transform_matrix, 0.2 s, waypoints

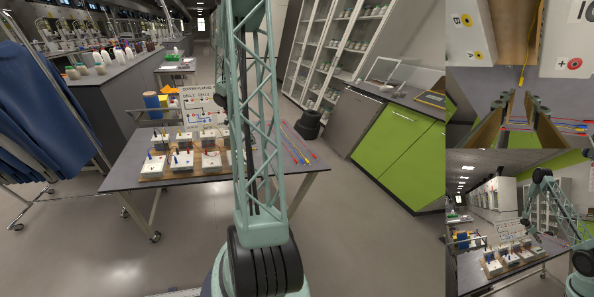R 345 -597 84, -45 -32 -83, 58 -81 0, 26. Base. Camera 32 142 645, 46 -62 -63, -80 -60 0
matrix: 0.679 0.582 -0.449 0.345 0.484 -0.814 -0.322 -0.597 -0.552 0.002 -0.834 0.084; gripper: 0.026
base: 0.000 0.000 0.000

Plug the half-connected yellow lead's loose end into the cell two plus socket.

matrix: 0.682 0.586 -0.438 0.345 0.489 -0.810 -0.323 -0.598 -0.544 0.006 -0.839 0.070
